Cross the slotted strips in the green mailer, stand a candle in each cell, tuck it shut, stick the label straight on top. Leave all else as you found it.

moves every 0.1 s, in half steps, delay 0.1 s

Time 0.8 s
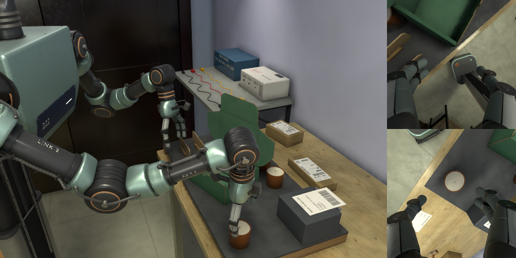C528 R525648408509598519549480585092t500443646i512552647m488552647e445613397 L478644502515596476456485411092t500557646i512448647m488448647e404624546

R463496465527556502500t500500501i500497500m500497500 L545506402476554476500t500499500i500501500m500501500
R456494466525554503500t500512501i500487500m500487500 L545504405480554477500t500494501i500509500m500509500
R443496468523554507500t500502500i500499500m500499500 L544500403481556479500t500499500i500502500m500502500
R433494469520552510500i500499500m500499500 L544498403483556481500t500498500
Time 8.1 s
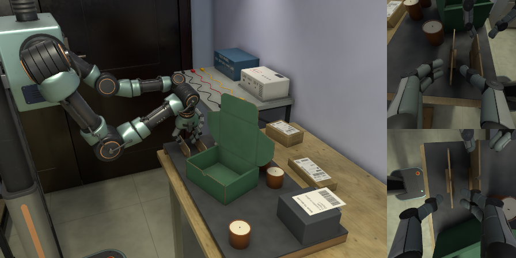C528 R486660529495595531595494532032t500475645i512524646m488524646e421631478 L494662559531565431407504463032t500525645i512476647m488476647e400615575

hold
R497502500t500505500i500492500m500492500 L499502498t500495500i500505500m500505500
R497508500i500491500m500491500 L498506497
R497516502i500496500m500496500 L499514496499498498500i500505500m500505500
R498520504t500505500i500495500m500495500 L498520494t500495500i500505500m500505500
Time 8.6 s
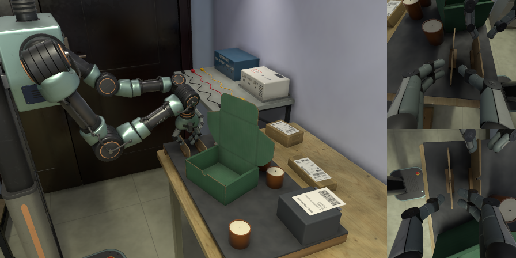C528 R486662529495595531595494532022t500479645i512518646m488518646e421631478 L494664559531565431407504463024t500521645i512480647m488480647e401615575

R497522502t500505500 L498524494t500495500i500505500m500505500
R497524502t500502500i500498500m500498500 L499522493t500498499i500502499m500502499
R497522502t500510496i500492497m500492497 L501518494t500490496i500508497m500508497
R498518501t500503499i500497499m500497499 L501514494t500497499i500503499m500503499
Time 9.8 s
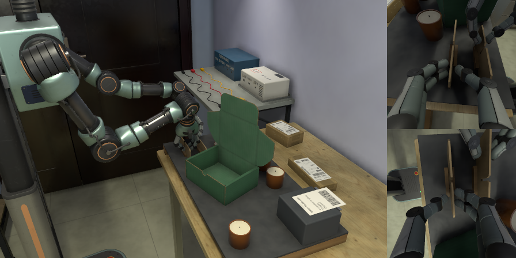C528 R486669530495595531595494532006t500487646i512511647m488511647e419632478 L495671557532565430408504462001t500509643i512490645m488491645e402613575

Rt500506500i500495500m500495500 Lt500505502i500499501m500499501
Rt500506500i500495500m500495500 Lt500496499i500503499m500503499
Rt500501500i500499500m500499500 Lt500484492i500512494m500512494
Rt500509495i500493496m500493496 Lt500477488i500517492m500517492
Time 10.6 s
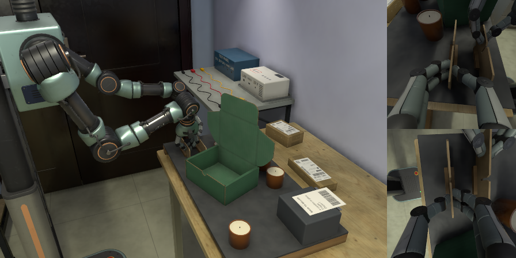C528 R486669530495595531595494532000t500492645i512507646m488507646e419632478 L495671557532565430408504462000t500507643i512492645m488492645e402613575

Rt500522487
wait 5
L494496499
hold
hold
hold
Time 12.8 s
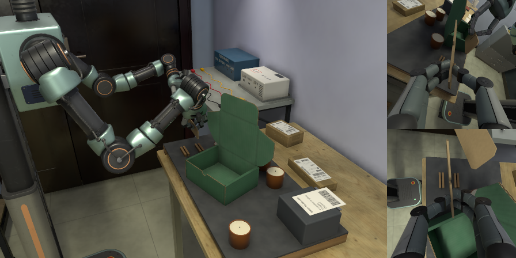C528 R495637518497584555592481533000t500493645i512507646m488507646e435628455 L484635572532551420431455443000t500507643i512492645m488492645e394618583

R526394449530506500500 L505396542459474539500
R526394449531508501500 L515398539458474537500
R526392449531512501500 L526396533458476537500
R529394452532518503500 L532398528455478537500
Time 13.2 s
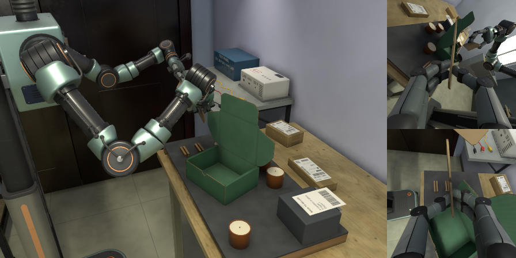C528 R503612507501569573594475523000t500493645i512507646m488507646e446612425 L487611581537534413461421452000t500507643i512492645m488493645e397611595

R531396461532524503500 L534398522455480537500
R536402467534528504500 L531400517454482535500
R542406483536534505500 L517396509453486537500
R548420501538538506500 L497404502454492535500
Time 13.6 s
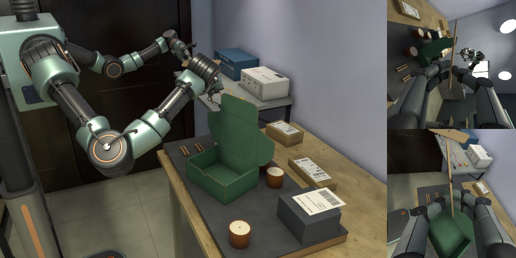C528 R510594501512553584597475502000t500493645i512507646m488507646e446599409 L493592584541518410485405474000t500507643i512492645m488492645e401603599

R554440527536540507500 L467410493454496533500
R555464548533540507500 L441424482458498530500
R548490569529538505500 L420444471462502527500
R538508585526536505500 L408458460468508524500
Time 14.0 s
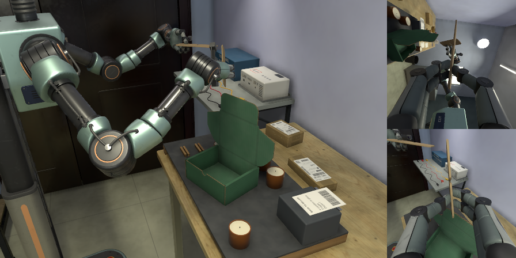C528 R523584510536532588593485467000t500493645i512507646m488507646e447604415 L484574581541498409510401507000t500507643i512492645m488493645e396609600

R518526592525530506500i500481490m500481490 L416482446473512521500
R498540592522526506500 L436502433477512520500
R474550581518522507500 L474524421481512517500
R455550570515518506500 L511538416487512515500
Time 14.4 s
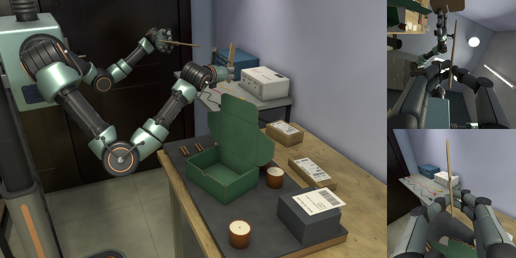C528 R525589526550521584586495450000t500493645i512507646m488507646e444619435 L472572570536489407524405521000t500507643i512492645m488493645e389617595

R445546553512514506500 L546548416491510512500
R438542540509512505500 L566554419495510509500
R436536532506510505500 L574554425496508508500
R440528524505506504500 L571546438498506507500
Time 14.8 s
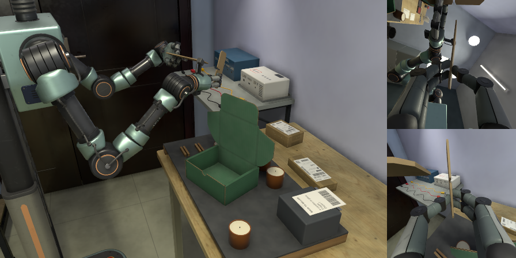C528 R514599536558516580581503441000t500493645i512507646m488507646e426632454 L482582553530485406533409525000t500507643i512492645m488492645e394619579

R452520519505504504500 L556536454499504506500
R467512513 L536522472501502504500
R484504505 L516510488
R493500501 L504502495
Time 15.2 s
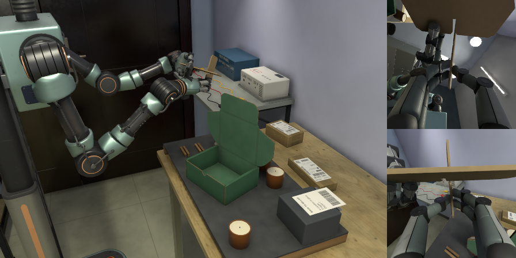C528 R506603540560515579579506439000t500493645i512507646m488507646e411636464 L493589545528485405537411525000t500507643i512492645m488493645e402613573

hold
hold
L500498503503498500500
L503502508
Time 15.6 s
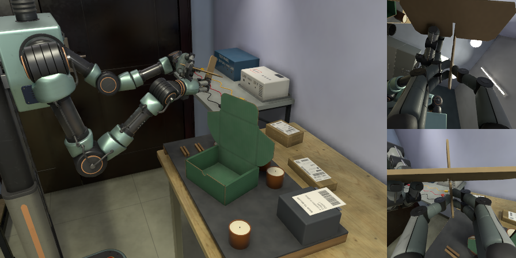C528 R506603540559515579579506439000t500493645i512507646m488507646e410636464 L493590544528485405537411525000t500507643i512492645m488493645e403613573

L507504512504500499500
R497498500502500499500 L510508513504500499500
L511510517504498499500
R497500500503502498500 L510512520502494499500
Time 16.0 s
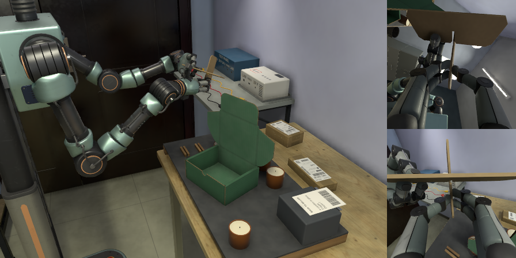C528 R506603540559515579579506439000t500493645i512507646m488507646e410636464 L495591547529488405537410522000t500507643i512492645m488493645e404611575

R497498500505502496500 L510514523499492498500
R496500501505500496500 L509514521498492497500t500482490
R494498499506500495500 L507512519500490497500
R496496498508500494500 L507510519503488500500
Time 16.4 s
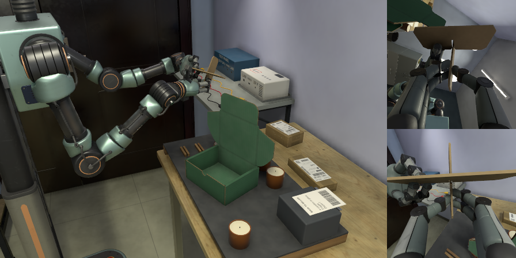C528 R506603540560512579579506439000t500492645i512507646m488506645e409637464 L498594551533487406534409525000t500507643i512492645m488493644e404610578

R496496495508500494500 L508510517502490503500i500518491m500514494
R496496495506500495500 L507510515501492502500
R496496498506502495500 L507508515501494502500
L505508516
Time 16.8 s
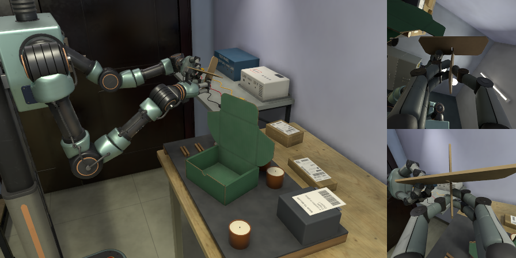C528 R506603540561506579579507439000t500492645i512507646m488506645e407637463 L500596554538488408533409526000t500507644i512492646m488493644e403611579

L504506515501496502500
L504506515
R496494495500500500500 L503504510500500500500
R496494495497500502500t500522488i500480489m500482492 L502502506499504498500
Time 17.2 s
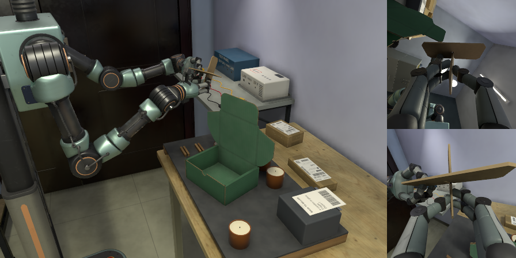C528 R506603540561506579579507439000t500492645i512507646m488506645e406637463 L501598557538488408533409526000t500508644i512492646m488494644e404609581

R496494495495500504500 L500500503499506498500
R498494497495500504500 L498498501499506498500
hold
hold
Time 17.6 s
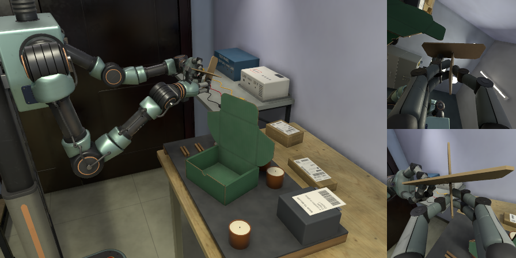C528 R506603540561510579579507439000t500492645i512507646m488506646e408637463 L501598557534486407533409526000t500508644i512493646m488494644e406607582

R495496496500500500500
hold
R496496498
hold
R500498500 L498498501501496502500t500481489i500518490m500513495
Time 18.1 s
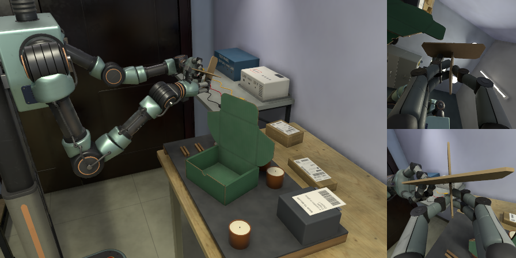C528 R506603540561511579579507439000t500492645i512507646m488506646e408637463 L501598556534487407533409525000t500508644i512492646m488494644e406606583

R504500502500502500500 L503498500501494502500
R510504503497504500500 L506500498504490505500
R515506503497506500500 L510500497505488506500
R522508506497506500500 L514502499506484508500
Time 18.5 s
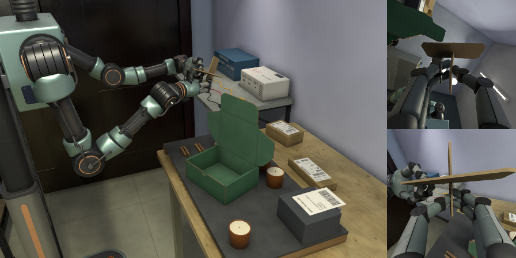C528 R508604540562512578578506437000t500492645i512507646m488506646e409636465 L503598557539489408534409525000t500508644i512493646m488493644e405608581

R525508506497508500500 L517502499505482509500
R526512508497508500500 L520506500505480509500
R526512508497508500500 L523506500507480509500
R527512509494508499500 L524506499507478509500
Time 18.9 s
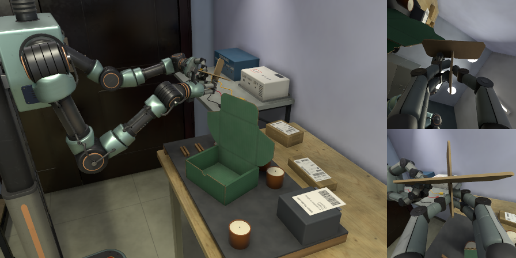C528 R513606542565513575575505434000t500492645i512507646m488506646e410636468 L506599557548494413536411526000t500508644i512493645m488493645e404610579

R526510508494508499500 L524506499507480509500
R522510506497508500500 L520506500505482509500
R519506505497506500500 L518502501505486506500
R514504505497506500500 L513504500504488505500
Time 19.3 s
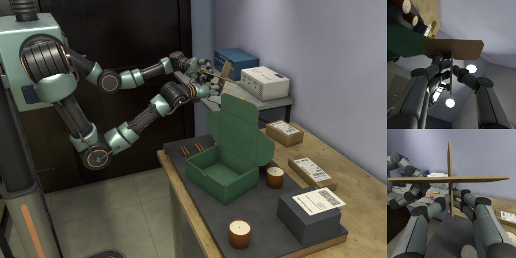C528 R519609543569515571571503430000t500492645i512507646m488506646e413635472 L512601557559501420539412527000t500508644i512493645m488493645e403612576

R507502502 L508502501502492503500
R503500500 L503500500
L500498500501498502500
R496496498
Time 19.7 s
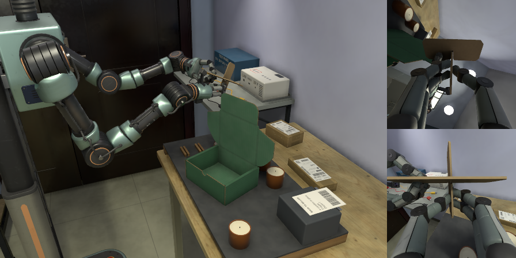C528 R521611544571516569569502428000t500492645i512507646m488506646e414634474 L514602557564504423540413528000t500508644i512493645m488493645e403612575

hold
hold
L497500500499500498500
L499502498495502496500
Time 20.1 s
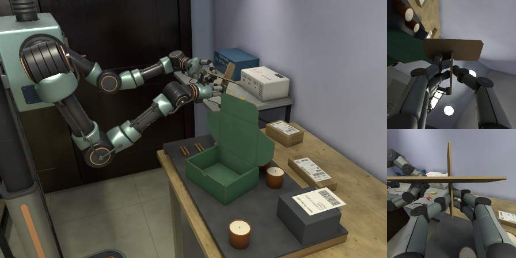C528 R521610544571516569569502428000t500492645i512507646m488506646e414634474 L515602557564505423540413528000t500508644i512493645m488494645e403612575

L500502500494504495500
L501502502495506494500
L502502503
L502502503499502498500
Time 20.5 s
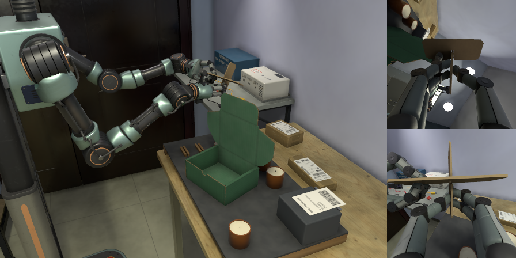C528 R521610544571516569569502428000t500492645i512507646m488506646e414634474 L515603557561500421538412530000t500508644i512493645m488493645e404611577

L504502505i500518489m500512495
L504500505
L502500503500500500500
hold
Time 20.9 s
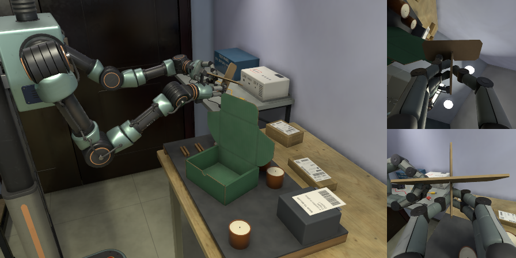C528 R522611544571516569569502428000t500492645i512507646m488506646e414634474 L516603558560499420538412530000t500508644i512493645m488494644e405609578

hold
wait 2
L499498498
Ri500479488m500484491
L499496496
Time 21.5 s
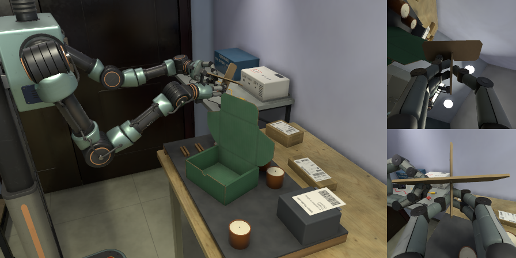C528 R522611544571516569569502428000t500492645i512507646m488506646e414634474 L516603558560499420538412530000t500508644i512493645m488494644e406608578

L499498498
L500498500
L501500502
L502500503
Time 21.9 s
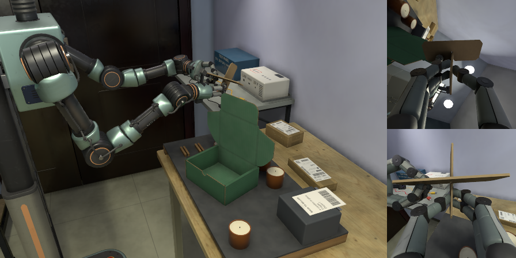C528 R522611544571516569569503428000t500492645i512507646m488505646e414634474 L516603558560499420538412530000t500508644i512493645m488494644e406608578

Li500519489m500511496
hold
hold
L496496498
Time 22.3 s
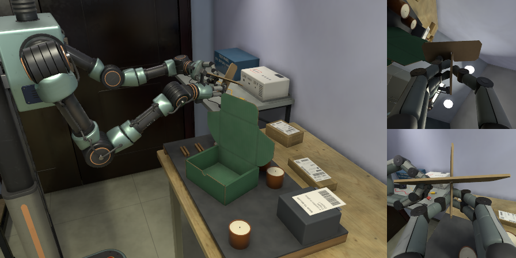C528 R522611544571516569569503428000t500492645i512507646m488505645e414634474 L516604558559498420538412530000t500508644i512493645m488494644e406608579

L494494495
L492494493
L492492493
L494494495
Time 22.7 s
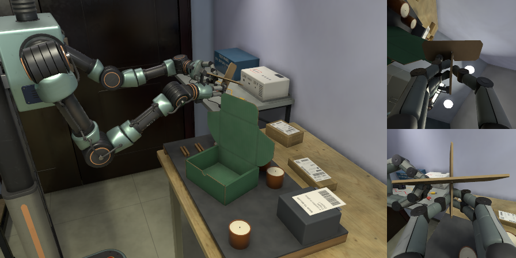C528 R521610544571516569569503428000t500492645i512507646m488506646e414634474 L515603558560499420538412530000t500508644i512493645m488493645e405609578

hold
hold
hold
R497498500502500499500 L498498501501500502500
R497498500504500495500 L501500504501500504500
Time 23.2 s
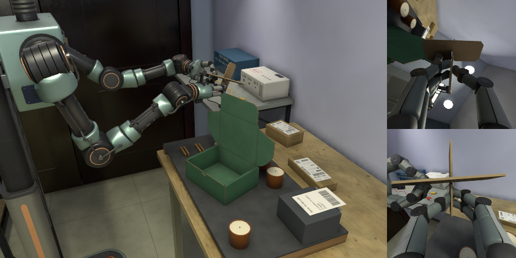C528 R521610544571516569569503428000t500492645i512507646m488506646e414634474 L515603557560499420538412530000t500508644i512493645m488493645e405609577

R497500500507502492500 L505500509502500506500
R496500498507502492500m500484493 L507502512502502506500
R496498498505500494500 L507504512502500506500
R496496498504500495500 L507506512
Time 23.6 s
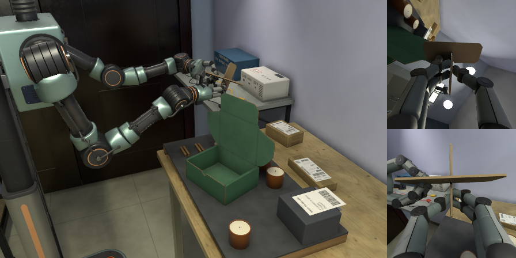C528 R521611544572510569569503428000t500492645i512507646m488506646e412635473 L517603559559502419542414528000t500508644i512493645m488493645e407607579

R496496498505500496500 L506508511501496502500
R495496496505500496500 L507508512503496500500
R495496496 L506508511
L506506511501496502500
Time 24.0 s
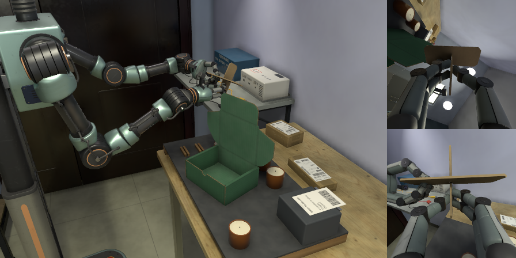C528 R522611544572508569569503428000t500492645i512506646m488506646e412635473 L518605561559503420542414528000t500508644i512493645m488493645e408605581

R496494498500500500500 L505504509500498500500
R496494498497500502500 L502502506499502498500
R496492498495500504500 L500500503498506497500
R496492498495500504500 L497498502
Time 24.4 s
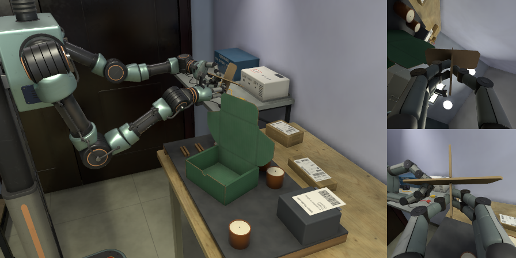C528 R522611544572510569569502428000t500492645i512506646m488506646e412635473 L519606562558502419542414528000t500508644i512493645m488493645e409602582

R495494496497500502500 L497498502499502498500
R495496496 L496498501
hold
hold
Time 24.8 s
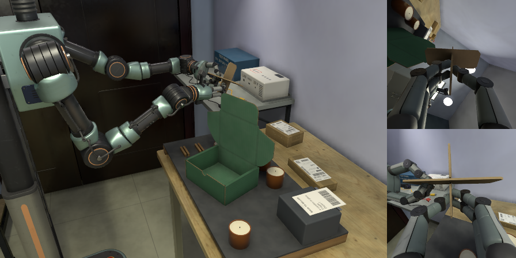C528 R521611544572513569569502428000t500492645i512506646m488506646e413635474 L519606562556500417542414528000t500508644i512493645m488493645e411599584

Lt500485492i500514493m500509497
Lt500495498i500505498m500503499
Lt500501500i500499500m500499500
Lt500502500i500498500m500498500
L497498500500500500500
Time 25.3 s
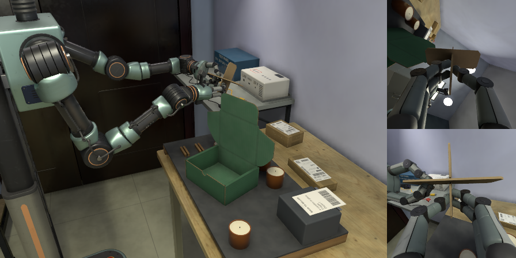C528 R521611544572513569569502428000t500492645i512506646m488506646e413635473 L519606562556500417542414528000t500509644i512492645m488492645e411600584

hold
L496496501t500503500i500497500m500497500
L492498506t500509500i500492500m500491500
L485498514t500509501i500492501m500491501
